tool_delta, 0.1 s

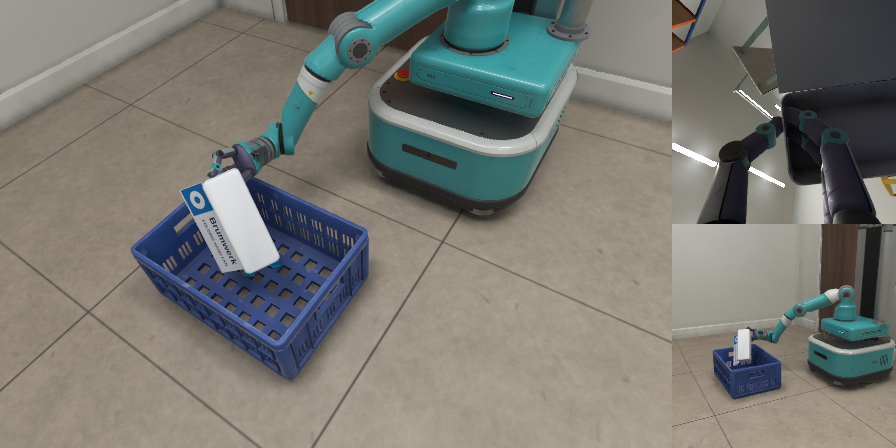R -261 543 591, -44 -31 -84, 41 76 -50, 0, tips 0 -5 122, 10 6 124, -10 8 123. Camera 844, -5 76 65, 100 6 0

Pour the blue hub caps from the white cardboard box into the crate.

R500499500501500501501t500514493i500486494m500488494
